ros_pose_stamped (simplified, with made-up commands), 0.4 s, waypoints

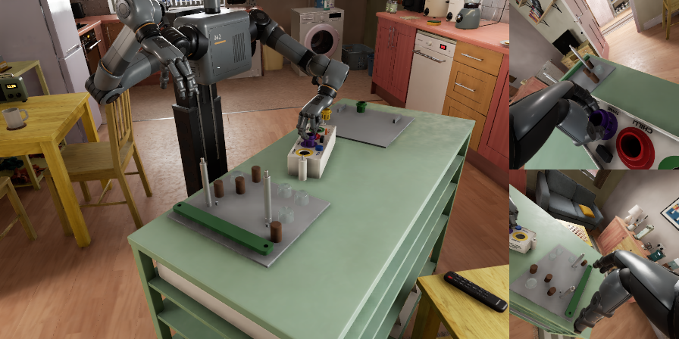R 374 -477 1227, 0 0 -100, 100 0 0, 96, tips 17 -13 122, 29 106 123, 6 107 125, -18 107 121. L 537 -67 979, -1 -3 -100, 17 99 -3, 30, tips 17 -23 123, 26 -70 125, 6 -70 124, -13 -42 57. Base. Camera 1159 -1085 1512, -57 66 -49, 77 63 -5
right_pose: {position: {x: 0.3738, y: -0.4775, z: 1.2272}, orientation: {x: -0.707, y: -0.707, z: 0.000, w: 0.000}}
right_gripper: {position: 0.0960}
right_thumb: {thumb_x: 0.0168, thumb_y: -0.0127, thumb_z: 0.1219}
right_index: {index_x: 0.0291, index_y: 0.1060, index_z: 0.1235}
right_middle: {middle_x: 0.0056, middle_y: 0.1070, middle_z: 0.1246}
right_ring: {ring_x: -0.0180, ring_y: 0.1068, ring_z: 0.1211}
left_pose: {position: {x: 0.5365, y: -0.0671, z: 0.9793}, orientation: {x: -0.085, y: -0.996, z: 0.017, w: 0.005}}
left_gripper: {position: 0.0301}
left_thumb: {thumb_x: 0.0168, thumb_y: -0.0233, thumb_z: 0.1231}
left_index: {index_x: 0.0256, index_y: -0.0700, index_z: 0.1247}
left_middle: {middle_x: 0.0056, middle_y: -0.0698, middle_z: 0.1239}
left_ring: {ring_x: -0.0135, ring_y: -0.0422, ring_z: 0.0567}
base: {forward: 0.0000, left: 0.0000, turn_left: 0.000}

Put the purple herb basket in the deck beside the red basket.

right_pose: {position: {x: 0.3739, y: -0.4775, z: 1.2271}, orientation: {x: -0.707, y: -0.707, z: 0.000, w: 0.000}}
left_pose: {position: {x: 0.5367, y: -0.0672, z: 0.9590}, orientation: {x: -0.085, y: -0.996, z: 0.017, w: 0.005}}
left_gripper: {position: 0.0156}
left_thumb: {thumb_x: 0.0173, thumb_y: -0.0278, thumb_z: 0.1226}
left_index: {index_x: 0.0256, index_y: -0.0675, index_z: 0.1242}
left_middle: {middle_x: 0.0056, middle_y: -0.0677, middle_z: 0.1234}
left_ring: {ring_x: -0.0135, ring_y: -0.0432, ring_z: 0.0567}
